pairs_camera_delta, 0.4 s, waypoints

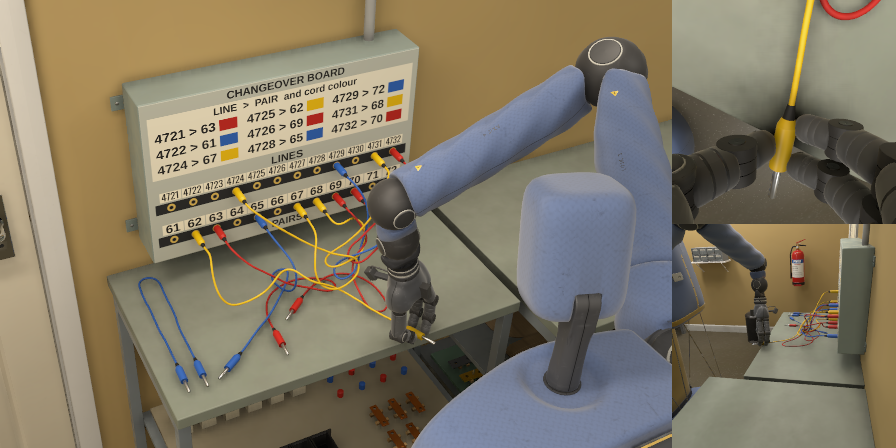R 157 209 1881, 17 69 70, 52 -67 53, 9, tips 0 -17 176, 15 16 177, -15 13 177. Base. Camera 1312, 3 -80 -60

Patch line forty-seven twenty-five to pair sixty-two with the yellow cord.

position x=-13 y=-56 z=-29 rotation rx=-3.1 ry=+10.1 rz=+13.9 grip=-9 thumb thumb_x=+0 thumb_y=+12 thumb_z=-5 index index_x=+0 index_y=-8 index_z=-3 middle middle_x=+0 middle_y=-9 middle_z=-3 | base forward=+0 left=+0 turn_left=+0.0
